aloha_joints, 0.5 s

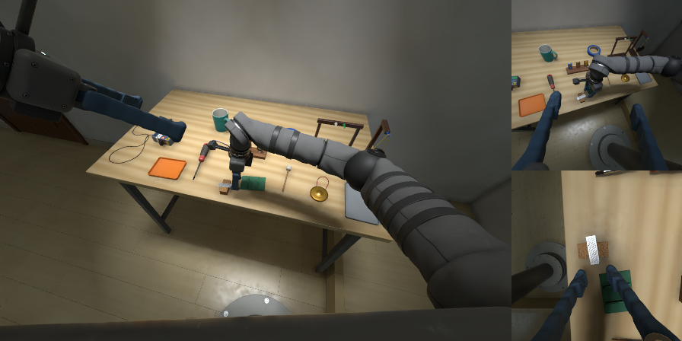R joints 66 10 -78 80 -144 103 -48, 537 59 54, 1 14 -99, 99 -12 0, 36. L joints 74 54 -24 139 -123 120 -1, 392 168 445, 49 -47 -73, -66 -75 4, 124. Camera 97 -2 642, 64 -2 -77, -3 -100 0
[1.285, 0.949, -0.414, 2.434, -2.149, 2.096, -0.019, 1.00, 1.159, 0.168, -1.360, 1.395, -2.513, 1.799, -0.837, 0.29]

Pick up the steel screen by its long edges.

[1.284, 0.950, -0.413, 2.434, -2.149, 2.095, -0.019, 1.00, 1.154, 0.157, -1.382, 1.374, -2.501, 1.765, -0.820, 0.20]
